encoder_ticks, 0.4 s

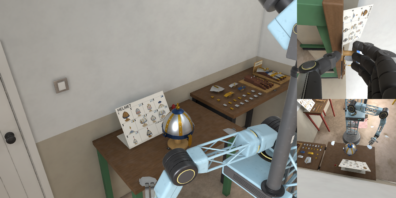R joints -76 85 -5 86 108 -92 -10, 488 430 11, 83 -55 7, -6 4 100, 26, tips 0 -26 176, 30 23 178, 0 24 178, -30 24 178. Torso joints 540. Base. Camera -408 1005 1200, 73 -48 -49, -57 -82 -6
1187,3018,1986,3029,3281,1006,1933,26,0,-26,176,30,23,178,0,24,178,-30,24,178,540,0,0,2048

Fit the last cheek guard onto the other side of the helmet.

1205,3033,1972,3027,3259,1023,1947,26,0,-26,175,30,23,178,0,24,178,-30,24,177,540,0,0,2048
